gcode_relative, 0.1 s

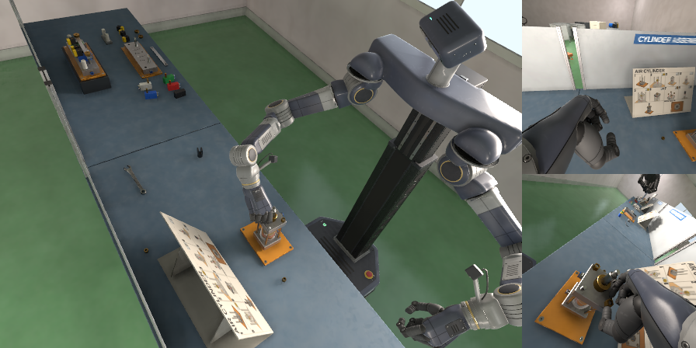R 546 -93 145, 0 1 -100, 4 100 1, 9, tips 18 30 106, 18 64 108, 6 43 74, -10 40 66, -21 39 60. L 484 399 311, 10 -61 -79, -98 -18 1, 9, tips 18 -30 106, 18 -64 107, 6 -43 74, -10 -40 66, -22 -39 59. Base. Camera 999 371 1122, -44 -48 -76, -82 57 11

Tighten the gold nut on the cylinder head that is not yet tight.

T1 G91 G1 X0.0 Y0.0 Z0.0 A0.0 B0.0 C0.0 S2.3
T1 M100 (thumb) 0.1 2.6 0.0
T1 M100 (index) 0.5 -2.3 0.1
T2 G91 G1 X0.0 Y0.0 Z0.0 A0.0 B0.0 C0.0 S8.9
